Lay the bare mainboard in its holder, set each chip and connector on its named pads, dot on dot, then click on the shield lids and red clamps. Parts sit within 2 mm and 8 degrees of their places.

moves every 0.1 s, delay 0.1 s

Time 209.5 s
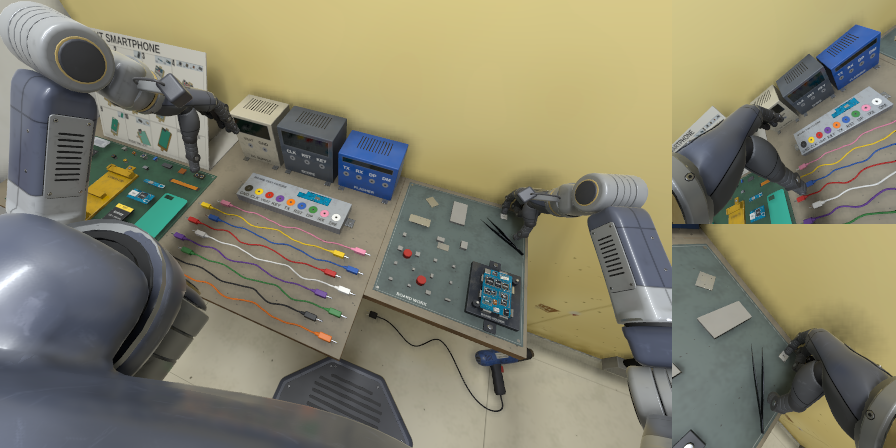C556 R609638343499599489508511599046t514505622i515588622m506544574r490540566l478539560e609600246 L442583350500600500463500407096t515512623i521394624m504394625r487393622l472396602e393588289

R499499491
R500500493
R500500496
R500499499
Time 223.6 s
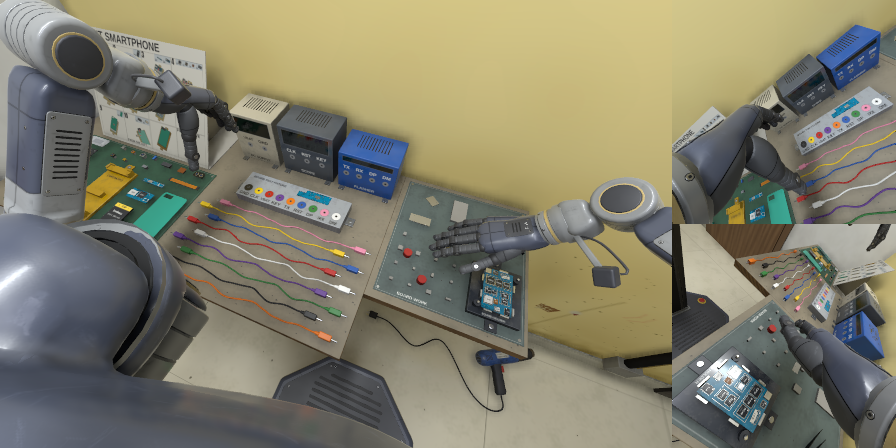C556 R575626311500600500402500521027t557603574i526642599m504648607r482642602l459618591e627561238 L442582351500600500463500407096t515512623i521394624m504394625r487393622l472396602e393587290

Rt496478512i491445530m499433516r503452519l503479512
Rt486463513i492419522m501404484r506411498l511443510
Rt473455504i497434508m503422458r507411460l517425480
Rt472464495m502464457r505450445l514445458
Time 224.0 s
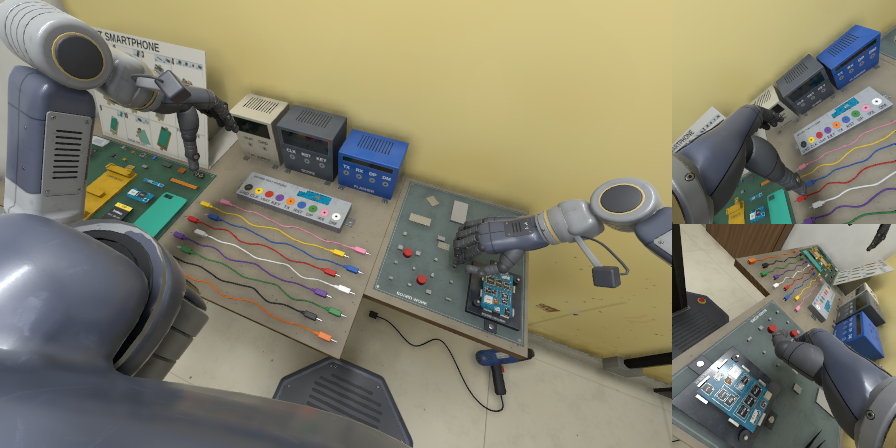C556 R575626311500600500402500521000t543569587i516565628m505551600r488553603l468559599e626561238 L442582351500600500463500407096t515512623i521394624m504394625r487393622l472396602e393587290

Rt479476496m501492479l509479464
Rt491490497i500497499m500498493l503498485
Rt497497498m500500495r500500497l501500495
R502499496500502500500t498497498i500495499m500500496l500500496
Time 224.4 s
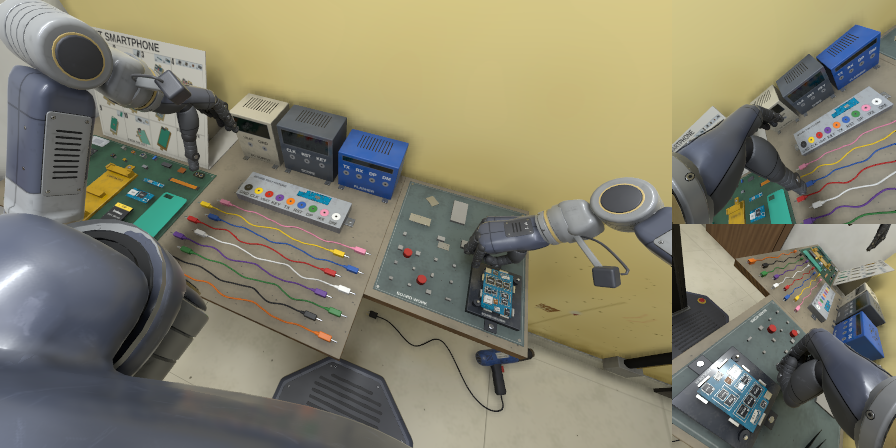C556 R575626311500600500402500521000t523546582i517552626m506543577r490540567l478538562e626561238 L442582351500600500463500407096t515512623i521394624m504394625r487393622l472396602e393587290

R506499490500504500500
R513501483501506500500i501496499
R519503477501509500500e504497466
R520505476500510500500e502498468
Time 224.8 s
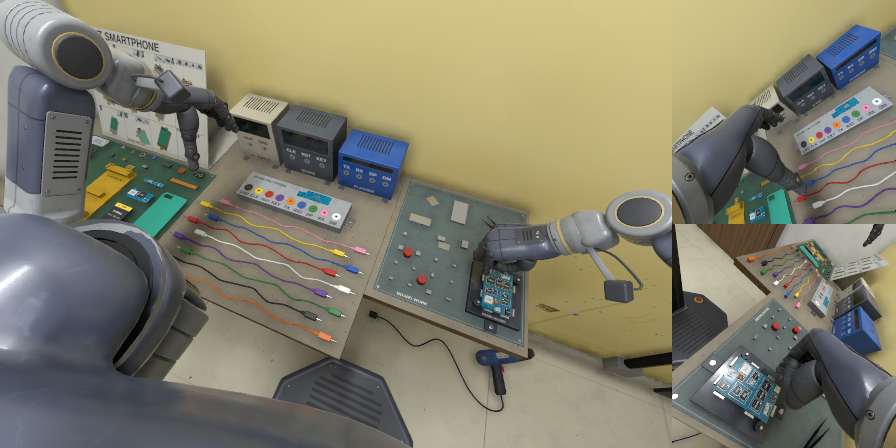C556 R580627304500600501405500530000t521544581i517548625m506544575r490540566l477538559e628560227 L442582350500600500463500407096t515512623i521394624m504394625r487393622l472396602e393586290

R515508481500508500500e500503475
R509509488500505500500e499504486
R504507495e500501494
R501504498
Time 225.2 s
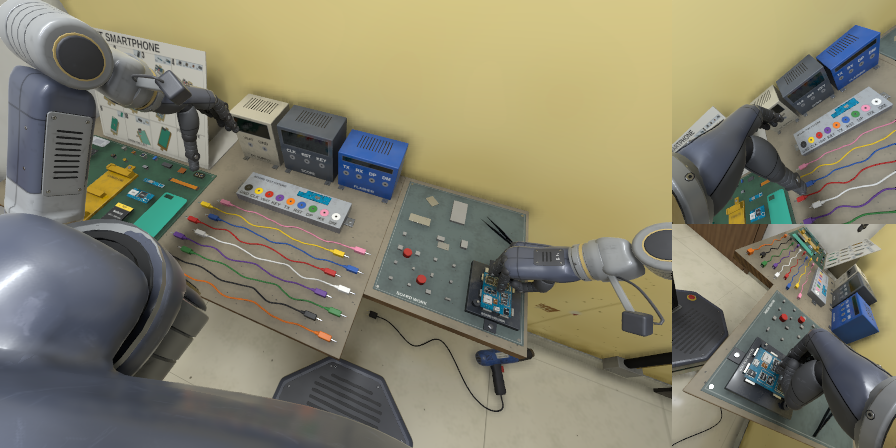C556 R585630299500600501408500538000t521544581i518548625m506544575r490540566l477538559e628562220 L442582351500600500463500407096t515512623i521394624m504394625r487393622l472396602e393587290

R499502499
hold
hold
hold
hold
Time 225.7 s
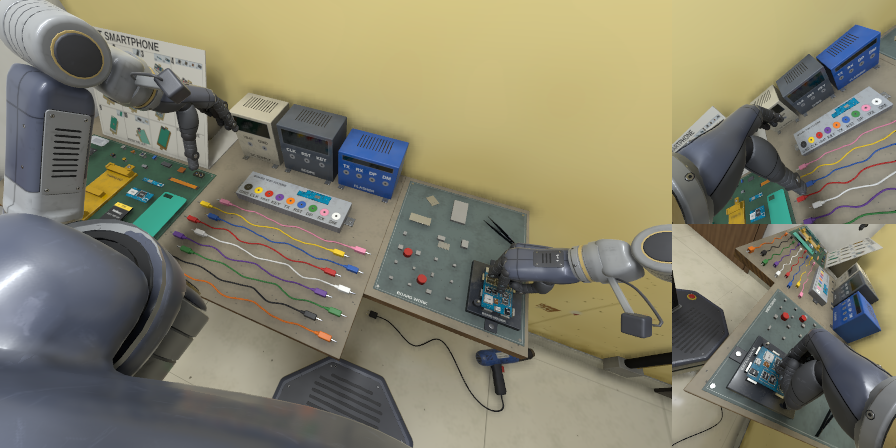C556 R584631299500600500408500538000t521544581i518548625m506544575r490540566l477538559e628561220 L442582351500600500463500407096t515512623i521394624m504394625r487393622l472396602e393586290

R500500500
R500501500
R500502499
hold
hold
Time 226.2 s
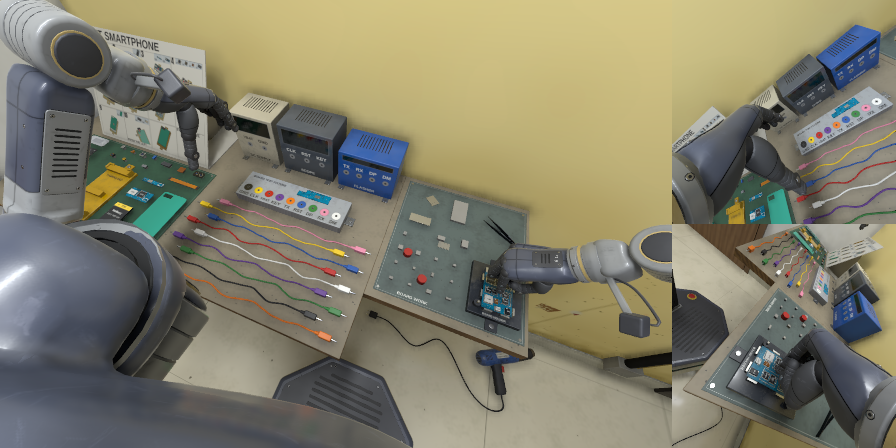C556 R584631299500600500407500538000t521544581i518548625m506544575r490540566l477538559e628562220 L442582351500600500463500407096t515512623i521394624m504394625r487393622l472396602e393586290

R499500498
hold
R499500498
R499500498
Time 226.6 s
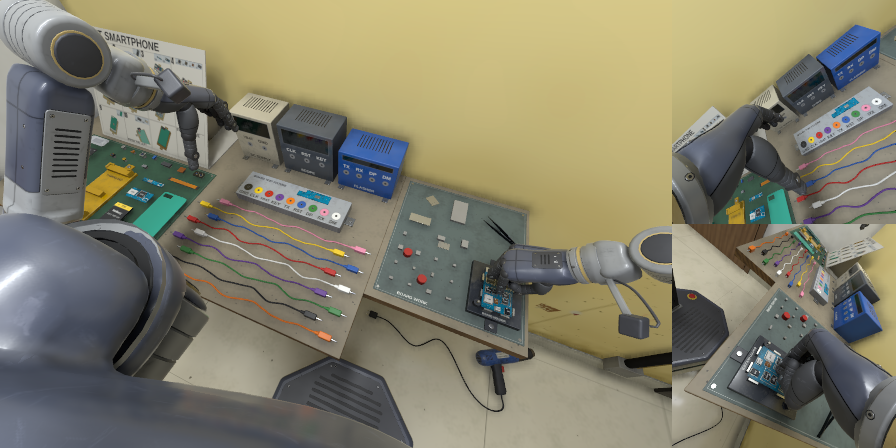C556 R584631299500600500407500538000t521544581i518548625m506544575r490540566l477538559e628562219 L442582351500600500463500407096t515512623i521394624m504394625r487393622l472396602e393586290

R499500498
R500499498
hold
R500498499
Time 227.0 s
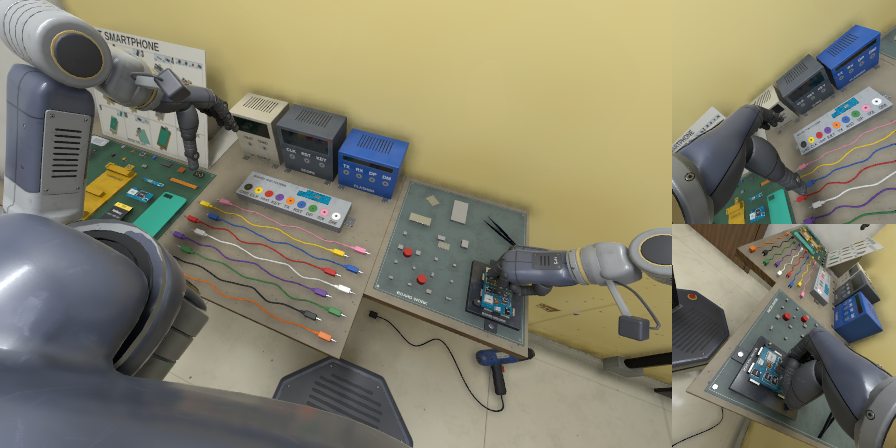C556 R584631298500600500407500538000t521544581i518548625m506544575r490540566l477538559e628562219 L442582351500600500463500407096t515512623i521394624m504394625r487393622l472396602e393586290

hold
R500496499
R500494499
hold
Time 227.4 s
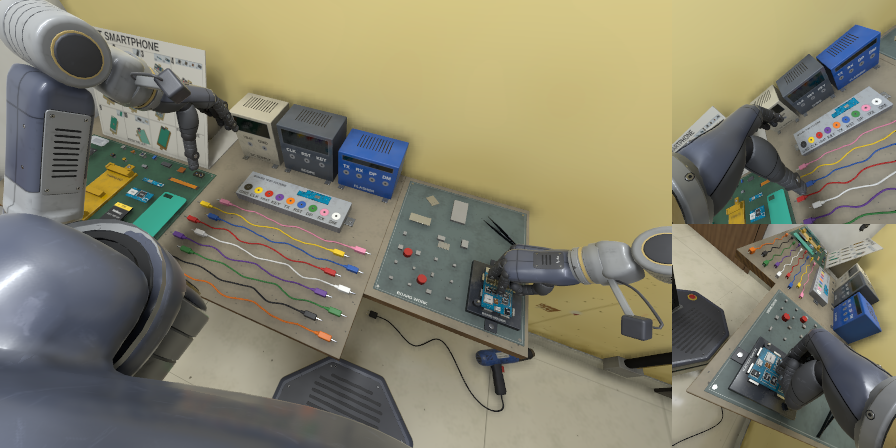C556 R584630298500600500407500538000t521544581i518548625m506544575r490540566l477538559e628561219 L442582351500600500463500407096t515512623i521394624m504394625r487393622l472396602e393586290

hold
hold
R497500498
R494500497
R490500495
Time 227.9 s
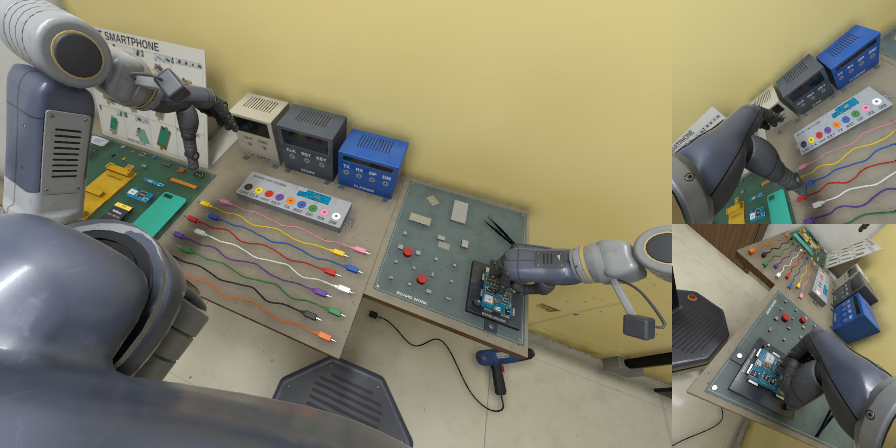C556 R583630298500600500408500538000t521544581i518548625m506544575r490540566l477538559e628561219 L442582351500600500463500407096t515512623i521394624m504394625r487393622l472396602e393586290

R488500494
R490501495
R494502496
R496502497
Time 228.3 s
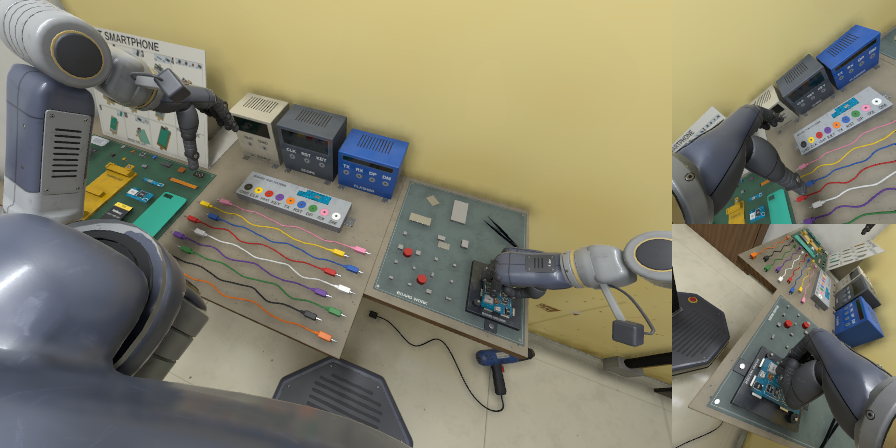C556 R579630296500600500407500538000t521544581i518548625m506544575r490540566l477538559e628561218 L442582351500600500463500407096t515512623i521394624m504394625r487393622l472396602e393586290

hold
R500500499
hold
hold
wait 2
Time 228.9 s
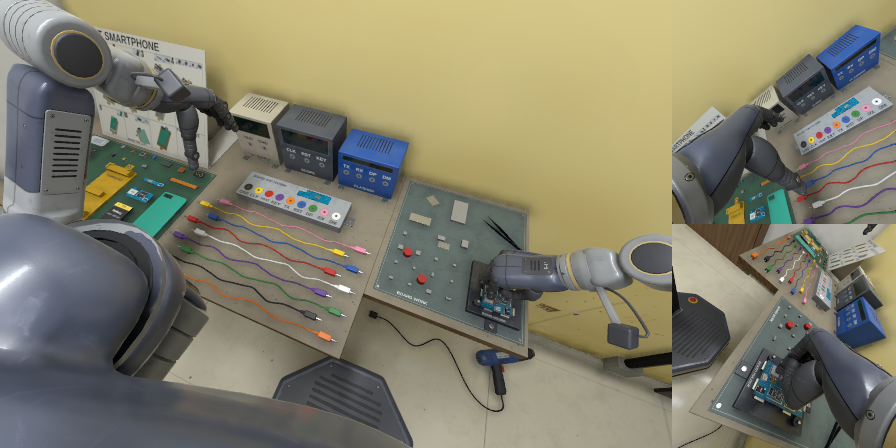C556 R578631296500600500408500538000t521544581i518548625m506544575r490540566l477538559e628561218 L442582351500600500463500407096t515512623i521394624m504394625r487393622l472396602e393586290

R500501500
hold
R500501499
R500501499
R499501499
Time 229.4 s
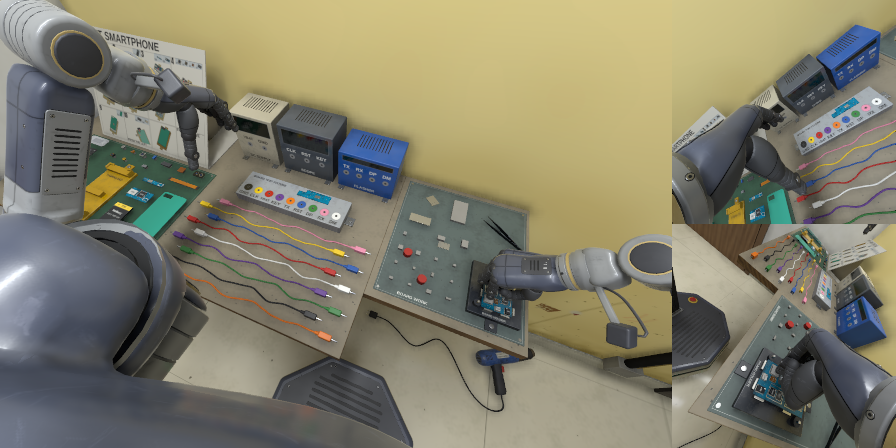C556 R579631296500600500407500538000t521544581i518548624m506544575r490540566l477538559e628562218 L442582351500600500463500407096t515512623i521394624m504394625r487393622l472396602e393586290

R499501498
Re500498502
R500500497i499501500
R499500497
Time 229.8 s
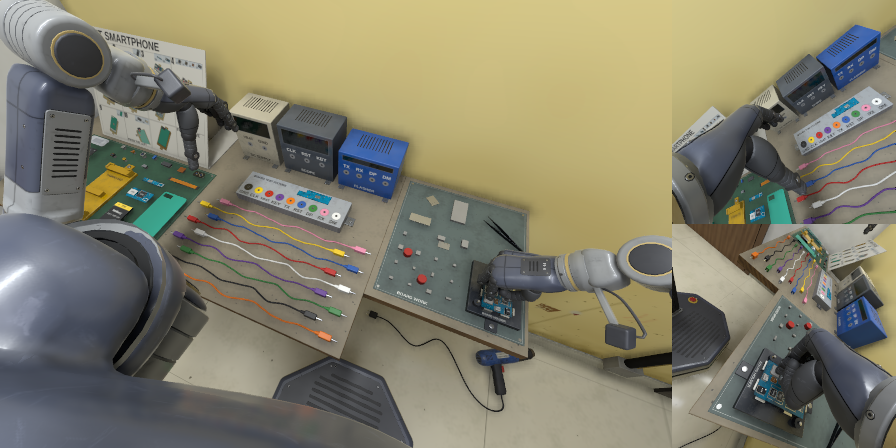C556 R578631296500600500407500538000t521544581i518547624m506544575r490540566l477538559e628561218 L442582351500600500463500407096t515512623i521394624m504394625r487393622l472396602e393586290

Ri499500500
hold
Ri500499500
R500499499i499502500
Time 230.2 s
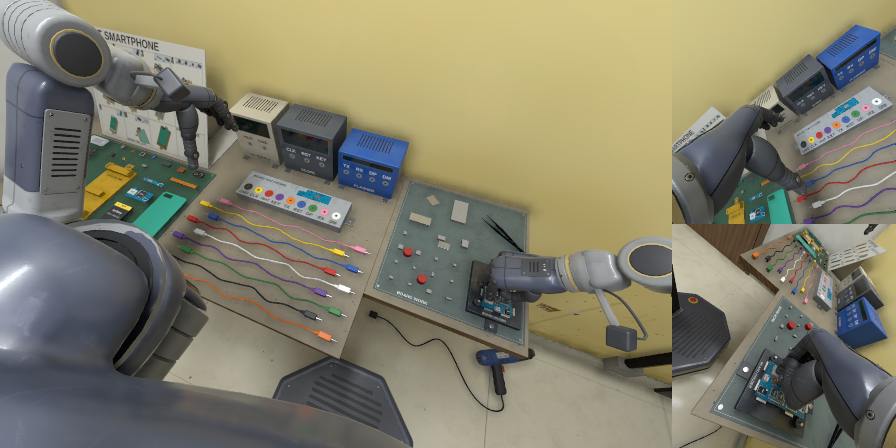C556 R578631295500600500408500538000t521544581i517547624m506544575r490540566l477538559e628561218 L442581351500600500463500407096t515512623i521394624m504394625r487393622l472396602e393586290

R500498499
R500496499
R500495499i500502501
R500496499i500502501
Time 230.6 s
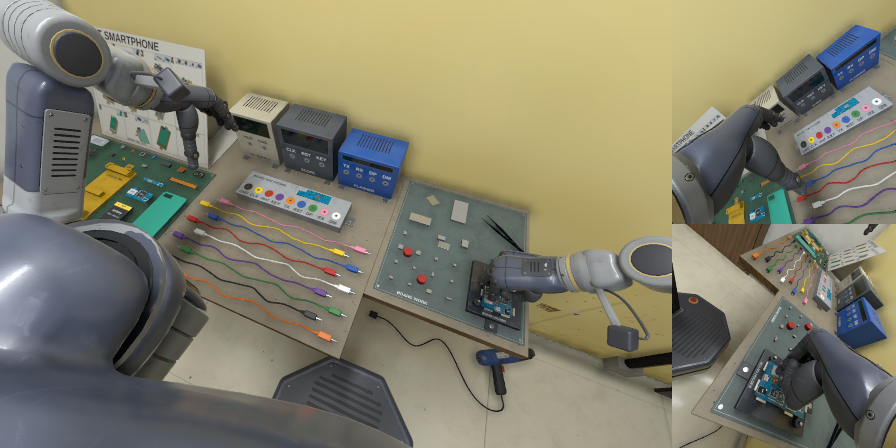C556 R578630295500600500408500538000t521543581i518546624m506544575r490540566l477538559e628560218 L442581351500600500463500407096t515512623i521394624m504394625r487393622l472396602e393586290

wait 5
R499500499
hold
hold
hold
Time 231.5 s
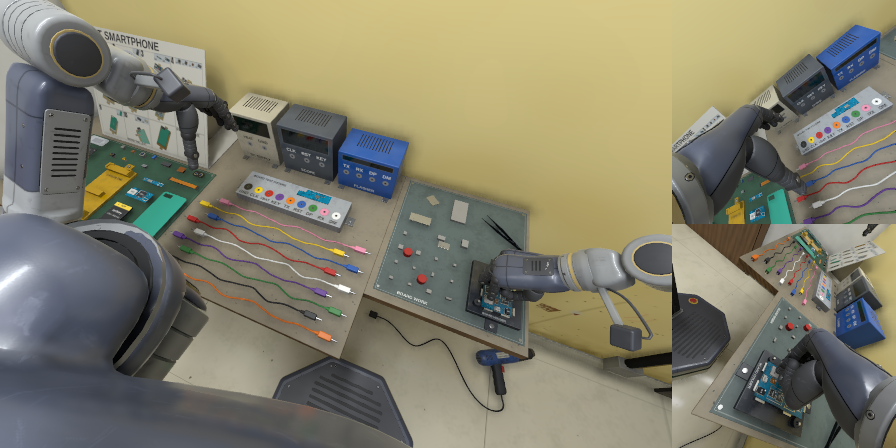C556 R578630295500600500408500538000t521544581i518548625m506544575r490540566l477538559e628560218 L442581351500600500463500407096t515512623i521394624m504394625r487393622l472396602e393586290

R503498503500499500500
R507495508500497500500
R513493515500495500500e501498516
R517491521500493500500e500500524
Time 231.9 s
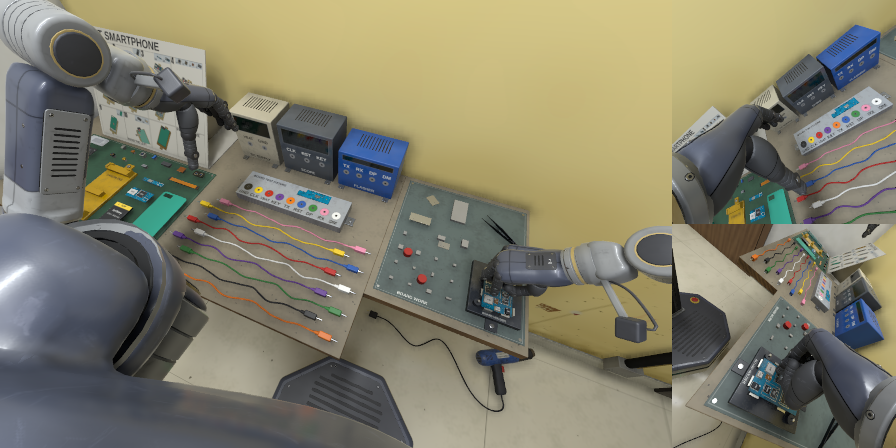C556 R581628299500600500406500534000t521544581i518548625m506544575r490540566l477538559e628560222 L442581351500600500463500407096t515512623i521394624m504394625r487393622l472396602e393586291

R519492524500492500500e499502527
R519496522500492500500e498503527
R514500516500494500500e498503521
R509501510500496500500
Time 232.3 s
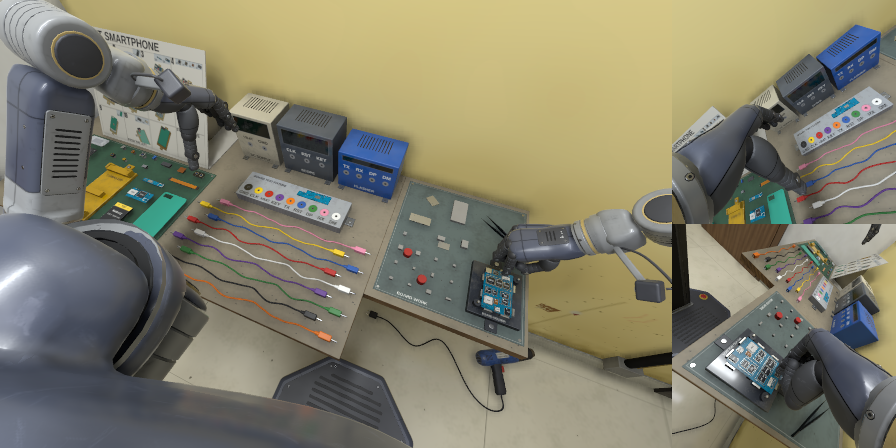C556 R589627308500600500403500523000t521544581i518548625m506544575r490540566l477538559e627561232 L442582351500600500463500407096t515512623i521394624m504394625r487393622l472396602e393586290

R505501504
R501501501
hold
R500500499
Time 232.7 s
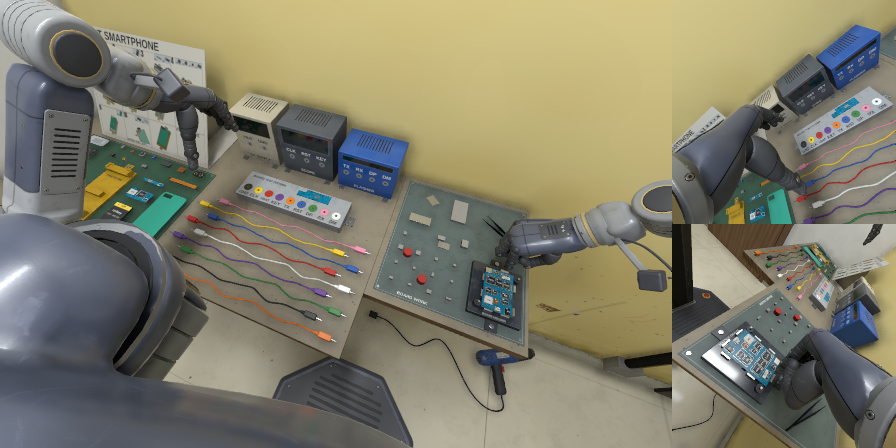C556 R590627310500600500402500522000t521544581i518548625m506544575r490540566l477538559e627562234 L442582351500600500463500407096t515512623i521394624m504394625r487393622l472396602e393586290

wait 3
Li499500500m500507500r500502500
Li497500500m500533494r500520501l501508504
Li495500500m501555473r501551487l503537506
Li495500500m502551457r502562458l507561486
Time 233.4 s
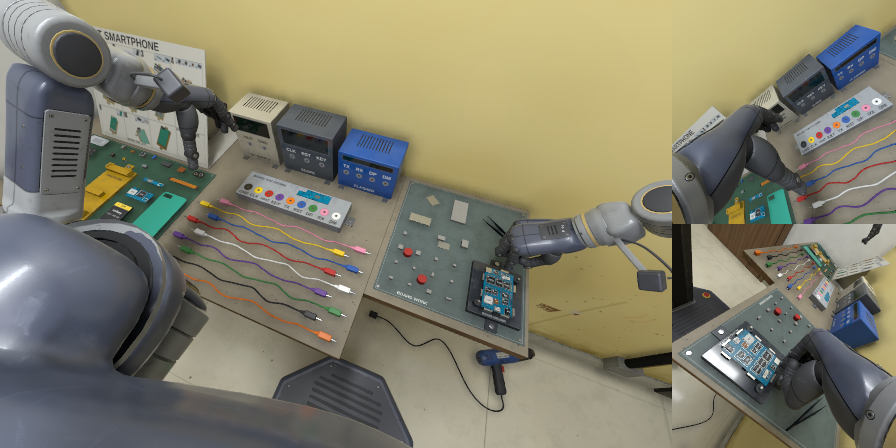C556 R590627310500600500402500522000t521544581i518548625m506544575r490540566l477538559e627562233 L442582351500600500463500407085t515512623i518395624m504429618r488418621l473409608e393586290

Lm502528461r502542447l506553460
Lr502515462l505527456
Lm500503492l501504474
Lm500500494l500500491
